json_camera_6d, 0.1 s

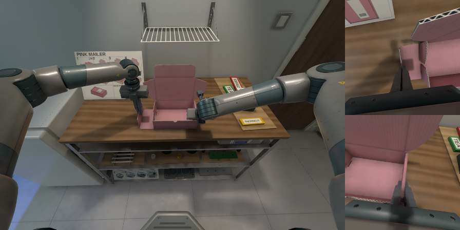R 132 17 755, 0 15 99, 100 0 0, 9. L -186 -17 755, 0 68 73, 100 -1 0, 2. Base. Head 0 47. Camera 604, 0 -68 -73
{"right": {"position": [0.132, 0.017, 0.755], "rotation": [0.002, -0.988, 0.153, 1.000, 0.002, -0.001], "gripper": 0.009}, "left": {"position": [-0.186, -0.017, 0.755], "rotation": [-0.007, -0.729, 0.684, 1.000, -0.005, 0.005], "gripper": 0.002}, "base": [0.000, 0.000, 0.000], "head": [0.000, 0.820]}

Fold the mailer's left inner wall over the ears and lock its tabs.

{"right": {"position": [0.131, 0.017, 0.754], "rotation": [0.001, -0.988, 0.153, 1.000, 0.002, 0.004], "gripper": 0.000}, "left": {"position": [-0.183, -0.021, 0.749], "rotation": [-0.012, -0.735, 0.678, 1.000, -0.007, 0.010], "gripper": 0.000}, "base": [0.000, 0.000, 0.000], "head": [0.001, 0.820]}
